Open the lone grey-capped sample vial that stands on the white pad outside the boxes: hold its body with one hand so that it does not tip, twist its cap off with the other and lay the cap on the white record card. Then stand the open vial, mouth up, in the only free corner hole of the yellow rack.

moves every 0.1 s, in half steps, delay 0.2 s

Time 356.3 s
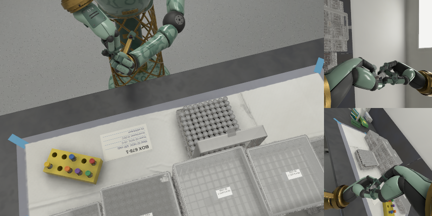C564 R470628349500600500569500427000t514531604i514549604m506538553e417609398 L467628345447417482437524574000t515464602i515465556m505466551e507673411

Rt500498500i500503500
Rt501498500i500503500
hold
Ri500500499
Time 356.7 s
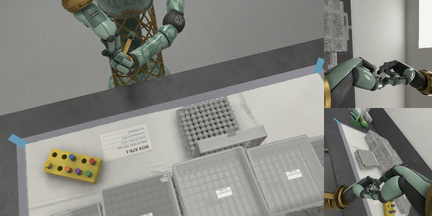C564 R470628349500600500569500427004t513528604i513551605m506538553e417609398 L467628345447417482437524574000t515464602i515465556m505466551e507673411

Ri500499500
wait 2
R500502504500504500500
R500500504500512500500
R501500505500528500500t499498500i500501500m500500502
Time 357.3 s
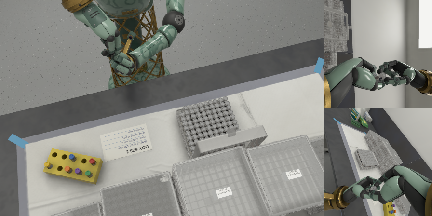C564 R470628349500600500569500427006t514526604i513552605m506538553e417609398 L467628345447417482437523574000t515464602i515465556m505466551e507673411

R501500505500550500500i500502500m500499505
R501500503500566500500t499497501i500503501m500499504e528486515
R501502503499574502500m500498504
R501504503500572500500m499499504
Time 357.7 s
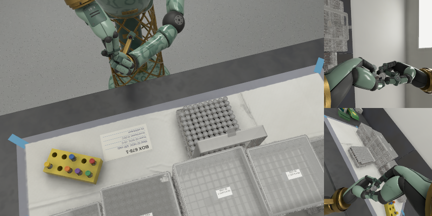C564 R470628349500600501551500414007t514525604i513553605m506538555e418607401 L467628345447417482437524574000t515464602i515465556m505466551e507673411

R501502503500564500500
R500500504500546500500
R500500504m500500502
R500500504500504500500
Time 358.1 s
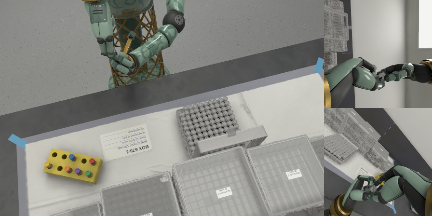C564 R470629349500600501501501400010t513523605i513555606m505536560e427604405 L467628345447417482437523574000t515464602i515465556m505466551e507673411

Rm500501501
Rm500501501
Rt500506500i500494500
R502502504
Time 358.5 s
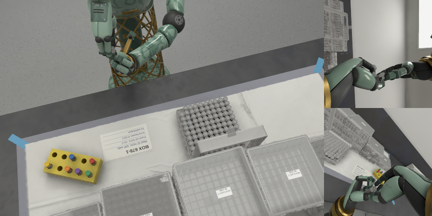C564 R470628349500600501491501400010t513523605i513555606m505536562e430604405 L467628345447417482437524574000t515464602i515465556m505466551e507673411

Rt500504500i500496500
Rt500508497i501492497m500500499
Rt500503500i500499500m500499500
Rm500499500
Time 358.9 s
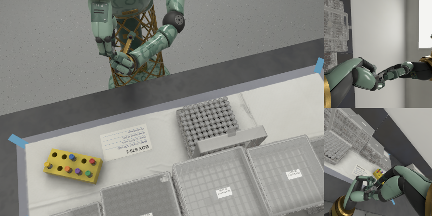C564 R470629349500600501492501400003t513527605i513550605m505537562e430604405 L467628345447417482437523574000t515464602i515465556m505466551e507673411

R500500504500490500500t500505499i500496499
R501500505500474500500t501511496i502489496m500500498
R501500505500456500500t501511496m500500497e466510482
R501500503498442499500t500507497i501493497
R501500503498434499500t500505498i501495498m500500497
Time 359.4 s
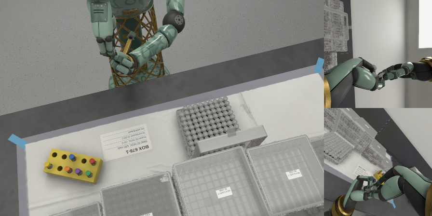C564 R470629349500600501501501400001t513528605i513549605m505536562e427604405 L467628345447417482437524574000t515464602i515465556m505466551e507673411

R502500504500432500500m500500497
R502500504500438500500t500509497i501491497
R502500504500448500500t501515495i502485494m500500497
R501500505500464500500t502518493i503482492
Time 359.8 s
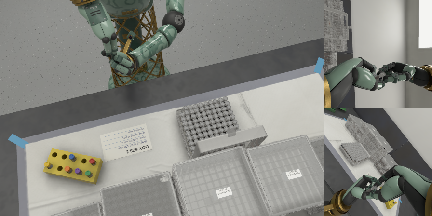C564 R470628349500600500546500411002t513528604i514549605m505536558e418607401 L467628345447417482437524574000t515464602i515465556m505466551e507673411

R501498505t502518493m500500497
hold
Rt502516494m500501498
hold
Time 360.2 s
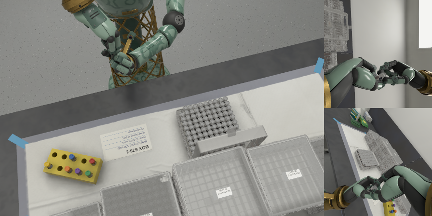C564 R470628349500600501568500427000t513530604i516549605m505536555e417609398 L467628345447417481437523574000t515464602i515465556m505466551e507673411

Ri499484493
Rt504515495i499485494m500501499
Rt502508498i500492497
Rt499500500i503499500m500500501
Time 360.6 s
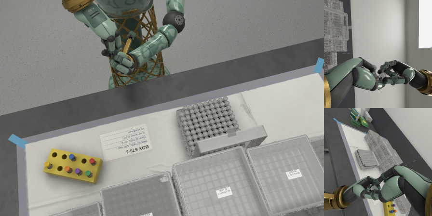C564 R470628349500600501568500427001t512530604i516548605m505537553e417609398 L467628345447417481437523574000t515464602i515465556m505466551e507673411

Rt499499500i503501500m500499501
Rt500498500i502502500
Rt500497500i501503500
hold
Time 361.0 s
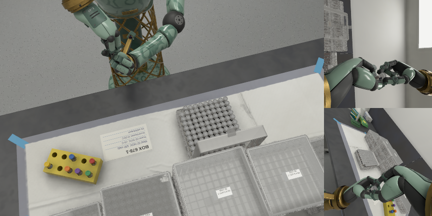C564 R470628349500600501568500427003t512527604i516550605m505537554e417609398 L467628345447417482437523574000t515464602i515465556m505466551e507673411

Rm500500501
Rt500498500i498502500m500500504
Ri498502500m500500505
Rt501498500i498502500m500500505
R501500505500504500500i498501500m500500505
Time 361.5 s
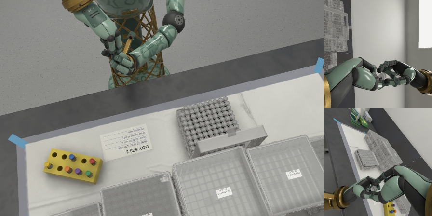C564 R470628349500600501568500427007t512525604i516553605m505537555e417609398 L467628345447417482437523574000t515464602i515465556m505466551e507673411

R501500505500510500500i498501500
R501500503500528500500
R501502503499550502500m500500501e515490509
R500502504499566502500
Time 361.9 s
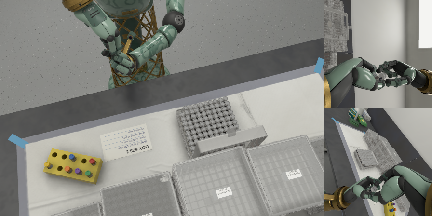C564 R470628349500600501566500425010t513523604i514555605m505537561e417609399 L467628345447417482437523574000t515464602i515465556m505466551e507673411

R501502505500574500500
R502500504500572500500
R501500503499564502500
R501502503497546501500
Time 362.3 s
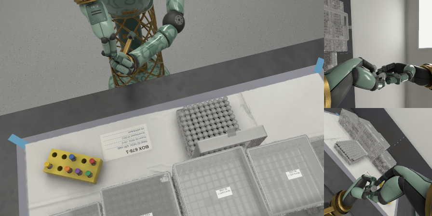C564 R470628349500600501525501403010t513523604i513555605m505537562e422605403 L467628345447417482437524574000t515464602i515465556m505466551e507673411

R500502504498520499500
hold
R498500503
hold
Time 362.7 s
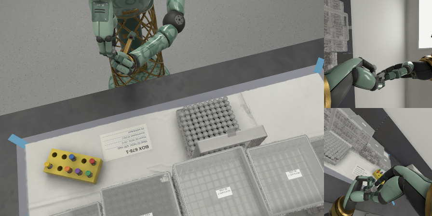C564 R470628349500600500492500400010t513523604i513555605m505537562e429604405 L467628345447417482437523574000t515464602i515465556m505466551e507673411

hold
Rt500504500i500495500
hold
Rt500504500i500495500
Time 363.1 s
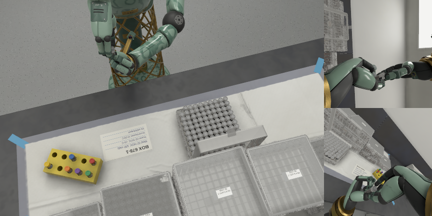C564 R470628349500600500492500400009t513524604i513555606m505537562e429604405 L467628345447417482437523574000t515464602i515465556m505466551e507673411

Ri500498500
Rt500507498i501491497
Rt501516494i503483493m500500497
Rt502520492i504480491
Rt503520492i504480491
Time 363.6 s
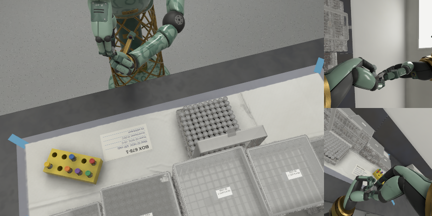C564 R470628349500600500492500400003t513527604i513550605m505537562e429604405 L467628345447417482437523574000t515464602i515465556m505466551e507673411

Rt503517493i503483492m500500497
Rt503510497i502490496
Rt502508498i500492497m500500497
Rt504509497i499490496m500500497
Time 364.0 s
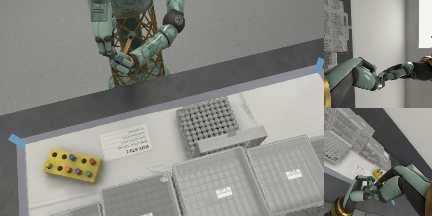C564 R470628349500600500492500400000t512529604i514548605m505537559e429604405 L467628345447417482437523574000t515464602i515465556m505466551e507673411

R502500504500492500500t504507498i500493498
R502502504500474500500t503506498i500495498m500500498
R500502504500456500500m500500498e467510480
R500500504500442500500m500501498
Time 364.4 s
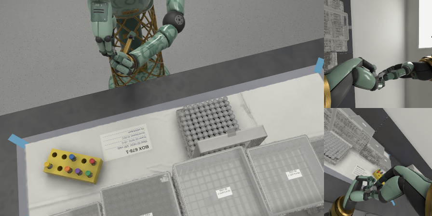C564 R470628349500600500494500400002t512528604i514548605m505537555e429604405 L467628345447417482437523574000t515464602i515465556m505466551e507673411

R501500503500434500500i501493498
R502500504500432500500t501508498i501491497
R504500505500438500500t501509497i502490496
R504500505500448500500t501510497i502489496
